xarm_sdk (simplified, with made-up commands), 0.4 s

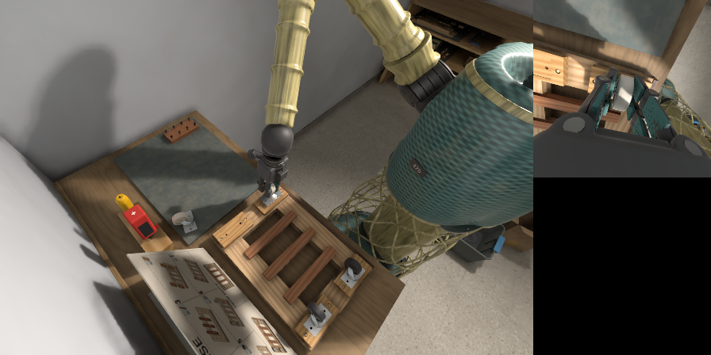R 610 -150 953, 1 0 -100, -91 -42 -1, 26. Base. Camera 821 259 1652, -25 -52 -81, -94 33 8
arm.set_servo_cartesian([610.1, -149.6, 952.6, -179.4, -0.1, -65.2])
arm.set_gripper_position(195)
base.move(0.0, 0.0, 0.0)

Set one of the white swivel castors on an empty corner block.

arm.set_servo_cartesian([609.4, -148.3, 945.8, -179.8, -0.4, -65.7])
arm.set_gripper_position(10)
